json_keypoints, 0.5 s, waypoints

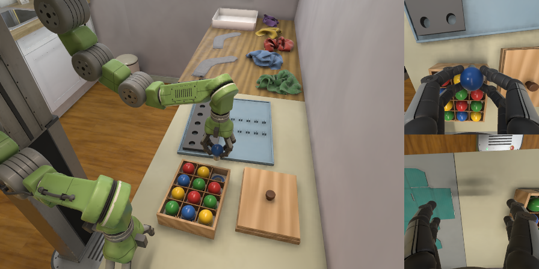R 459 -294 147, 0 0 -100, 0 100 0, 126, tips 18 -74 147, 18 74 147, -18 74 147, -18 -74 147. L 588 126 140, -1 1 -100, 100 -6 -1, 28, tips 19 22 146, 18 -22 146, -18 -21 146, -18 21 146. Base. Camera 679 -495 784, -17 72 -67, 97 23 0
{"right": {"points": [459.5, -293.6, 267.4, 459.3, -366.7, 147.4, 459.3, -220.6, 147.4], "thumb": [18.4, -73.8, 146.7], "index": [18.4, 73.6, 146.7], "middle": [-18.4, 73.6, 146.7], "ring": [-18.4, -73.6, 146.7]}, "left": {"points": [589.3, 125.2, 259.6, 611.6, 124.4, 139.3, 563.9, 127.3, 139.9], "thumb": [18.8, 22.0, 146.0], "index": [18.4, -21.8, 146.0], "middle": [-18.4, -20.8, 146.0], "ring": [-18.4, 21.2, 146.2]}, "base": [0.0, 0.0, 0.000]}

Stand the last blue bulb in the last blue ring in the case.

{"right": {"points": [459.5, -294.1, 267.3, 459.4, -367.0, 147.2, 459.4, -220.9, 147.3]}, "left": {"points": [605.9, 72.3, 237.6, 621.4, 71.3, 117.5, 588.6, 73.3, 117.7], "thumb": [18.4, 15.7, 144.2], "index": [18.4, -11.2, 143.1], "middle": [-18.4, -9.6, 142.1], "ring": [-18.4, 8.4, 142.2]}}
